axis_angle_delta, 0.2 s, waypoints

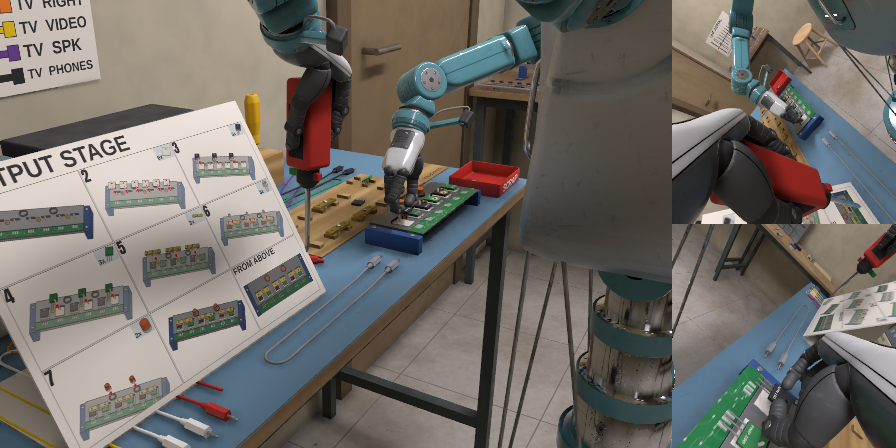R 384 33 54, -3 3 -100, -20 98 3, 7, tips 18 31 107, 18 62 108, 7 45 63. L 327 304 247, 17 3 -99, -18 98 0, 35, tips 2 -13 123, 22 -61 125, 3 -66 126. Base. Camera -214 893 453, 61 -70 -37, -76 -65 -1

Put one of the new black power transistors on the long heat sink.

right position: 0.0 0.0 -0.1; gripper: 0.0; thumb: 0.0 0.7 -0.4; index: 0.1 -0.8 -0.4; middle: 0.0 0.0 0.0
left position: 0.0 0.0 0.1; rotation: 0.80 -0.59 -0.05 0.1; gripper: 2.0; thumb: 0.4 -2.5 -0.4; index: -0.1 1.2 -0.5; middle: 0.0 0.9 -0.3
base: 0.0 0.0 0.0
